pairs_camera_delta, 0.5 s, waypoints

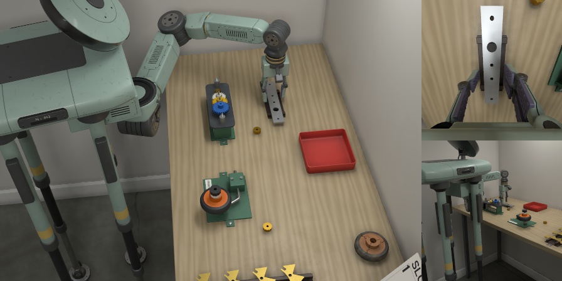R 215 -161 1923, 4 69 73, -100 9 -3, 50. Base. Camera 1337, -4 -69 -72

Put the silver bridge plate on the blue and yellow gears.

position x=+1 y=+13 z=+13 rotation rx=-0.5 ry=-0.2 rz=-0.5 | base forward=+0 left=+0 turn_left=+0.0
